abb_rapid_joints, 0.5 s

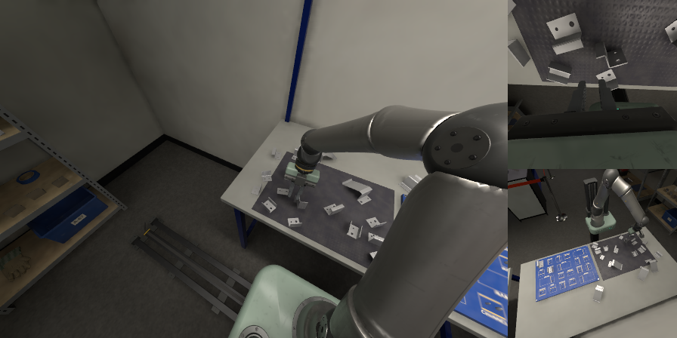R joints -3 25 30 114 -3 60 27, 372 211 98, -31 -1 -95, 12 -99 -3, 20. Torso joints 506. Base. Camera 0 186 660, 56 30 -77, 47 -88 0
MoveAbsJ [-3.1,24.6,30.0,113.9,-3.0,60.4,27.0], vmax, fine, tool0;
g_MoveTo 20.1;
Set_torso [506.5];
Set_base [0.0,0.0,0.0];

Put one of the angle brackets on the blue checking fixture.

MoveAbsJ [-22.2,27.3,27.4,108.3,-14.2,49.1,46.5], vmax, fine, tool0;
